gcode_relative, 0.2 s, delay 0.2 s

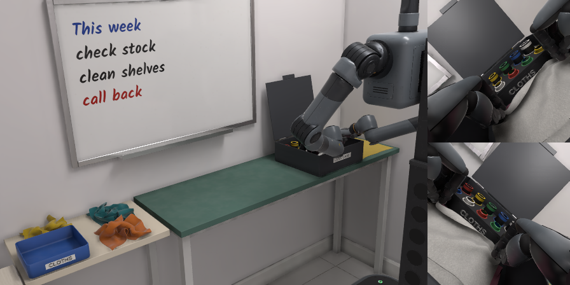R 480 -177 47, 32 0 -95, 94 11 32, 0, tips 12 50 119, 23 39 120, 6 57 129, -13 48 121. L 484 4 46, 33 -2 -94, -94 13 -33, 0, tips 15 -38 123, 24 -48 124, 6 -51 125, -13 -48 121. Base. Camera -795 1445 740, 78 -55 -30, -59 -81 -5

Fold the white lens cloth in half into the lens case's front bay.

T1 G91 G1 X0.0 Y0.0 Z0.0 A0.0 B0.0 C0.0 S11.3
T1 M100 (thumb) -3.5 -32.5 10.4
T1 M100 (index) 2.1 23.1 5.2
T1 M100 (middle) 0.0 21.2 3.4
T1 M100 (ring) -1.1 12.8 -0.1
T2 G91 G1 X0.0 Y0.0 Z0.0 A0.0 B0.0 C0.0 S10.7
T2 M100 (thumb) -2.5 32.8 11.4
T2 M100 (index) 2.1 -25.2 6.6
T2 M100 (middle) 0.0 -19.5 4.4
T2 M100 (ring) -1.6 -16.2 0.9
